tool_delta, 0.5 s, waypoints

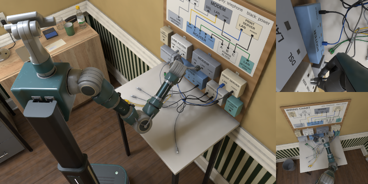R 162 992 1084, 9 -1 100, 0 100 1, 0, tips 12 36 125, 16 56 126, 7 45 63, -10 43 56, -22 42 51. Base. Camera 1248, -6 76 65, 100 8 0

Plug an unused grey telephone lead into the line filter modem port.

R500499499499500500500t504512497i502487495m500499501r500500500l501499500 B500500500
